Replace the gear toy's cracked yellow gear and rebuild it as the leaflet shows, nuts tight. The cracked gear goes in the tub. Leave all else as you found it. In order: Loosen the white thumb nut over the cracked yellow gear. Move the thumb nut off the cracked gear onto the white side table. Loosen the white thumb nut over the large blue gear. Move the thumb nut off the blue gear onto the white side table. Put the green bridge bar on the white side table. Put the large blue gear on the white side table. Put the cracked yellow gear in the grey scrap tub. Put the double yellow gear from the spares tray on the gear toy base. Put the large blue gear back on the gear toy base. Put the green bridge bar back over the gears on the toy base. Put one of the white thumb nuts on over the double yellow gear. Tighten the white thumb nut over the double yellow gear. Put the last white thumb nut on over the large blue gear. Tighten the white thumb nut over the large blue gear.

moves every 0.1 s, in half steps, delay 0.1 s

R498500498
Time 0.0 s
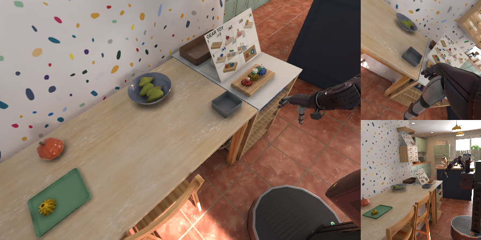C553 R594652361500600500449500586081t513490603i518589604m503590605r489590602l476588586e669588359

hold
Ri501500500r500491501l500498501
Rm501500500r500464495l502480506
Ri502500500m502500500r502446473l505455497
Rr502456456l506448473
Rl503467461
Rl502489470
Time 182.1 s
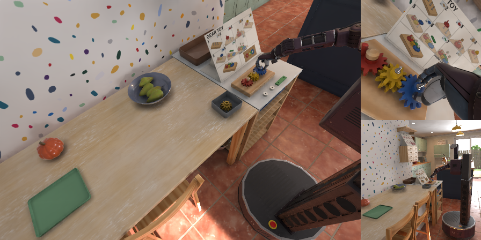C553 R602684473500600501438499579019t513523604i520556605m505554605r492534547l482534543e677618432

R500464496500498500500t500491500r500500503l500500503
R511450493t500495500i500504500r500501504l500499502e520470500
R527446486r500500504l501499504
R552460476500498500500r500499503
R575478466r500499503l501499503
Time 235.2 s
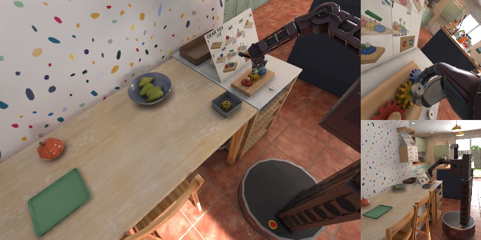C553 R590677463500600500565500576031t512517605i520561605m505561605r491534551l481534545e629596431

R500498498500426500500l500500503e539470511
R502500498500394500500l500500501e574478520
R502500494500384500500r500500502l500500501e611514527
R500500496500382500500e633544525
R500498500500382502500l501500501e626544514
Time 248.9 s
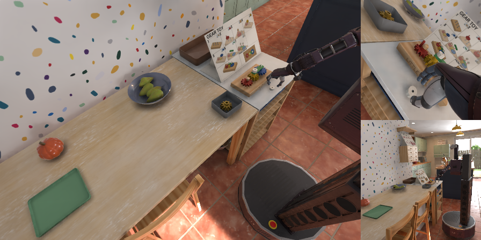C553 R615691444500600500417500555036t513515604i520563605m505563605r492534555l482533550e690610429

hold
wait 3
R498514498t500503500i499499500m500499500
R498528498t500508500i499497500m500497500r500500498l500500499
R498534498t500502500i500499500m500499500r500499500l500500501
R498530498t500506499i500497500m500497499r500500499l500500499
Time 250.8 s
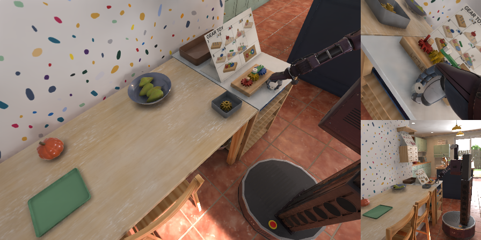C553 R615698444500600500417500556023t513521605i520557605m505557605r492534555l482533550e689614429

Rt501510497
Ri499495499m500495498l501500498
Rt500508498m500495499r500500498l501500498
Ri500495499r500500498
Rr500500498l500500498
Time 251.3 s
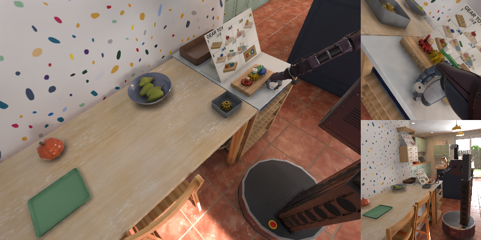C553 R615698444500600500417500556021t513524604i519557605m505557605r492534552l483533547e689614429

hold
R500490500500496500500r500500498l500500498
R500472500500490500500
R498454500500482500500e516470497
R496440502500476500500i499496499r500501498l500501499e520466494
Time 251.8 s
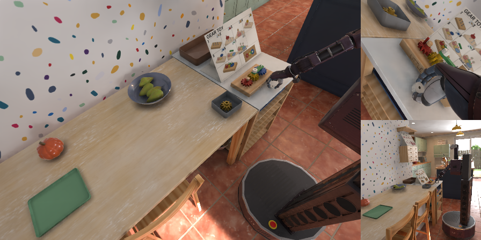C553 R615695445500600500414500552021t513524604i520556605m505557605r492533549l482533545e689612429

R495432508500470500500e514454497
R491424517500466500500
R486424529500466498500e496452502
R481428538500464498500e498478500
R478444544500464500500t501508498r499501499l500501499e488494505
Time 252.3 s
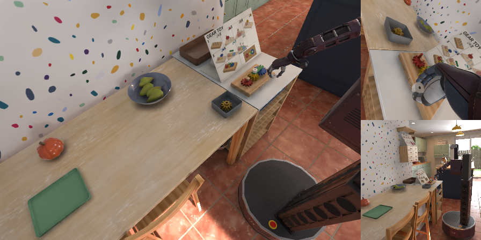C553 R613677449501600500404501527021t513524604i520556605m505557605r492534548l482534544e691601429

R474460552500464500500e467502515
R469472563500462500500
R464488571500462500500
R466500569500464500500
R469508561500468500500
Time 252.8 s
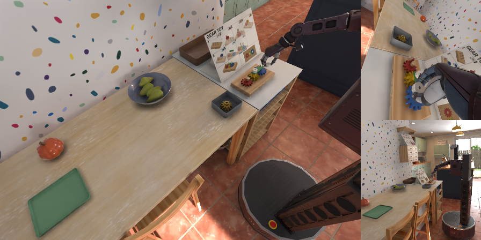C553 R606669465501600500400501496021t513524604i520556605m505557605r491535547l482535543e682603433

R477518542502472502500
R488526521502478502500
R497524506502486500500
R500512500502494500500
R502504498502498500500
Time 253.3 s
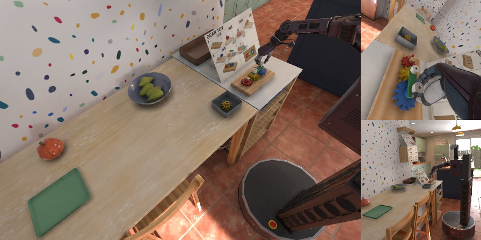C553 R602675473500600500403500476021t513524604i520556605m505557605r491535547l482535543e668611436

hold
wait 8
R500500496
R500502496
R500504496
hold
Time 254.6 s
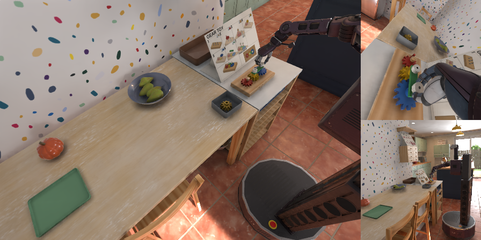C553 R602675473500600500403500476021t513524604i520556605m505557605r491535547l482535543e668612436

R498502498
R498504498
hold
R500502498
R500502498
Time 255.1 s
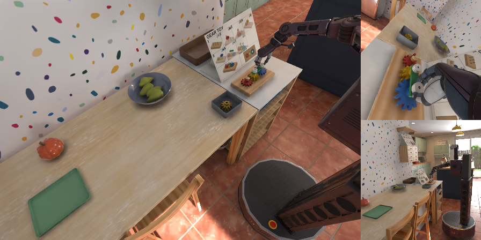C553 R602676473500600500403500476021t513523604i520556605m505557605r491535547l482535543e667613436

R500504498t499508498i500496499m500495498r500501500
R500504498
R500498498
hold
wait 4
R500500498500542500500
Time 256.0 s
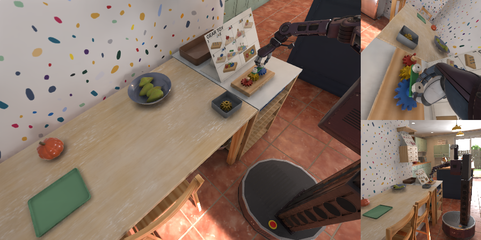C553 R602676473500600500403500476021t513523604i520556605m505557605r491536547l482535543e667613436

R500500498500580498500
R502498498500584500500e538452497
R500498498500566502500
R500500498500556502500
R500500498500552500500t502508498
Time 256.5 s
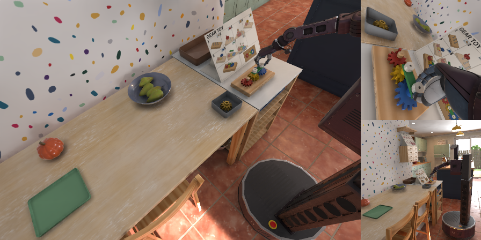C553 R602676473501600500403501526021t512523604i520556605m505557605r491536547l482535543e674604435

R500498498500552500500e484460501
R500500498500552500500e500496500
R500500498500552500500e514524499
R500498498500552500500
R500498498500568500500
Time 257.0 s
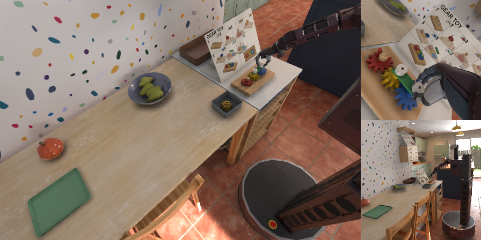C553 R602677472500600500424501565020t513524604i520556605m505557605r491536547l482535543e673599435

R500500500500590500500
R500498500502604500500
R498498498502608500500e431510510
R498500500500608500500e416498509
R500500498500610500500
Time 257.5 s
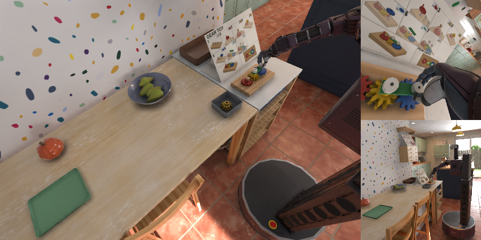C553 R602676473500600500490500599021t513523604i520556605m505556604r491536547l482535543e665604436

R500500498500610498500
R500500498500608498500
R500496498500578498500e402450482
R500494498502538500500
hold
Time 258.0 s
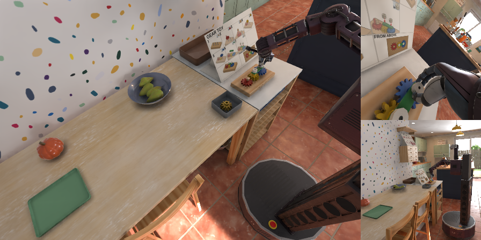C553 R602677473500600499570500571021t513523604i520555605m505556604r491536547l482535543e640599435

hold
Rt501508498m500497499e492494499
R500498500500500500500t500504500i500499500m500499500
R500496500500502500500t500499500i500501500m500501500
R500498500500494500500t500498500i500503500m500503500e498492498
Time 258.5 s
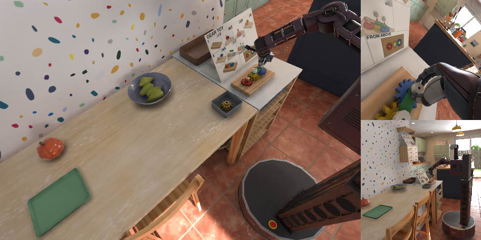C553 R602676473500600500573500568021t513522604i520555605m505556605r491536547l482535543e638597434

R500498500500456500500t500497500i500504500m500504500
R500498498500412500500m500503500e563478511
R502498496500388500500e606500515
R500500494500380500500t500500499e628534514
R500500496500380500500t500499500i500501500r500499502l500499502e625546506
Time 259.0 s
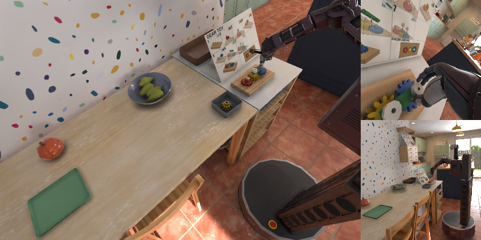C553 R602676473500600499533501594029t513518604i520559605m505560605r491536547l482535543e649594436

R500498498500380502500m500501500r500498505l500499503e614532495
R500498498500386502500i500502500r500500504
R500498496500390502500r500500503l501499504
R500496498502406502500r500500502
R500496502502426504500l501499503e510490497
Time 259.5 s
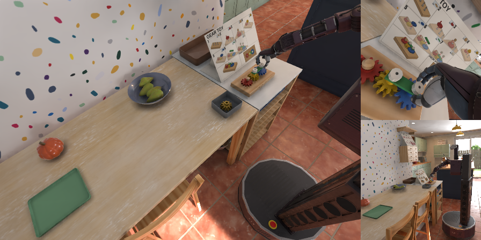C553 R602677472502600499438502578031t512517604i520561605m505561605r491535551l482534546e672600435

R498496502502440502500r500500502e510512499
R498496502500446502500e518540499
R500500498500438500500r500500502l500500501
R500500498500428500500e506580496
R500498498500420500500
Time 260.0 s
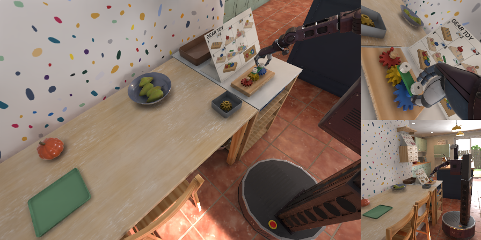C553 R602676473501600500406501533032t512517604i520562605m505561605r492534554l482532549e675604435

R502500498500408500500
R498500496502394502500t500503500i499499500m500499500
R496498494500416502500t500505500i499496500m500496500
R496498496500458500500t500505500
R500498498502486500500i500496500m500496500
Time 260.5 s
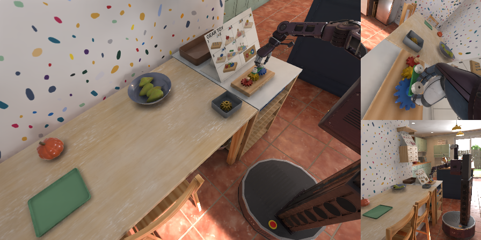C553 R602676473500600500409499458028t513519604i520560605m505560605r492534555l482533550e662617435

R502496498502498500500t500501499i500501500m500501500
R500498498502532498500t501510497i500497499m500497499r500500499l500500499e540486499
R500498500502576498500t502518494i499493498m500493497r500500498l500500498
R502498496500596500500t501515496i499494499m500494498l501500498e584466495
R500496496500590502500t502516495i499492498m499493498r500500498l501500498
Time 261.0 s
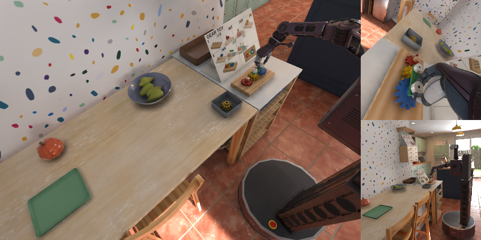C553 R602677473501600501403502475020t513524603i520558605m505556604r492534554l482533549e667615435

R498496496500582502500t503518494i499490498m499492497r500500498l501501498e534446497
R498496496500576502500t503519493i499490497r500500498
R498496496500568502500t503521492i499489497m500490496r500500498l500500498
R498498496500564502500t503520493m500491497r500500498l500500498
R496498496500566500500t503517495i499491498m500492498r500500498
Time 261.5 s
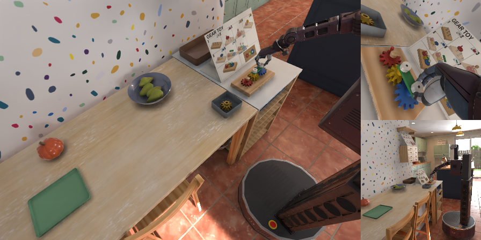C553 R602677473501600500410501544019t512525603i520557605m505556604r492534551l483533546e675603435

R496498496500582500500t504515495i498492498m500493498r500500498l500500498
R496498498500602500500t504513496i498494498m500494498r500501498l500501498
R496498500502614500500t505511497i499495499m500495498
R496498500502618500500t504510498m500496499r500501499e439538509
R496498498500618500500i500496499m500497499r500501499l500501499e416512509
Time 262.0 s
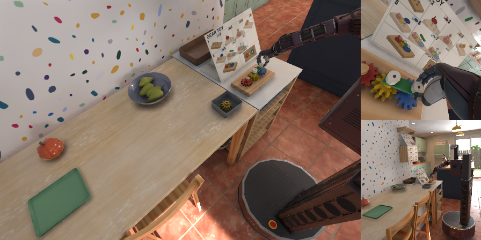C553 R602676473500600499465501594020t512524604i519557605m505555604r492535548l482534543e670605436

R498500498500620498500e390478505
R498500500500620496500t504510497
R498498500500616496500t503508498i499498499m500498499
R498498500502578498500t501503500i500499500m500499500e400458482
R498496502502538498500t500499500i500501500m500501500
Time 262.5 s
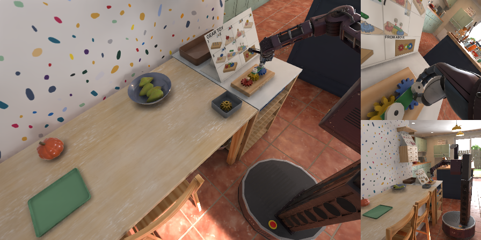C553 R602677472499600499561501579020t512523604i520556605m505555604r492536547l482535543e645601436

Rt501497500i500503500m500503500e481488493
Rt502496500i500505500m500505500
R500498498500502500500t502498500i500502500m500504500e492490497
Rt501499500e494496498
hold
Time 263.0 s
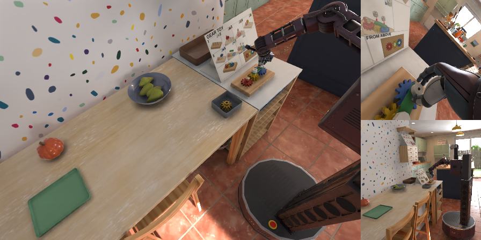C553 R602676473500600500573500568030t511518604i520560605m505560605r492536547l482535543e638597434

Rt500499500r500499501l500500501
Rt501499500i500501500l500499503
R500498498500480500500m500501501r500499505l500498505
R498498498500436498500i500502501r500499505l500499503
R500500496500400500500r500499503e581486513
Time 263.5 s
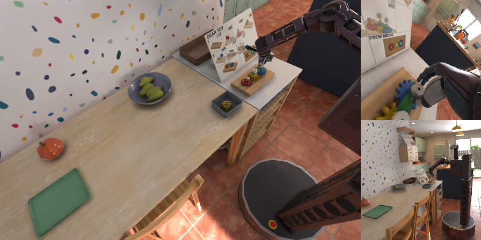C553 R602676473500600500567500575031t512517604i520560605m505561605r492534550l482533546e638596434

R500500494500384500500r500500502l500500501e616512515
R500500494500380502500r500500502e633542511
R500498498500382502500e626542500
R502496500502384502500r500500502l501500503
R500500498500390500500e569514490
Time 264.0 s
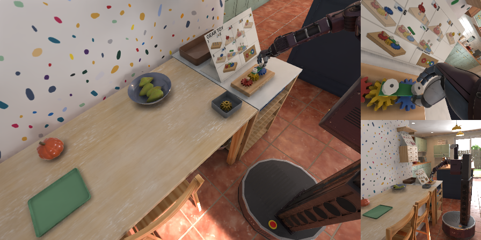C553 R602677473501600499473501596032t512517604i520562606m505562606r492534554l482533548e664600436

R500496498500398500500
R500498500500418502500
R500496502500434504500
R498498502500442502500e506518500
R498498500502442502500
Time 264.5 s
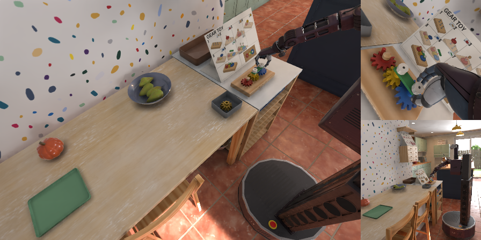C553 R602676473501600499415501552032t512517604i520562606m505562606r492534555l482533550e673599435

R500500498502432500500
R502498498500424500500e496568498
R500498496500414500500
R498500496500402500500
R498498496500398502500t500505500i500494500m500494500
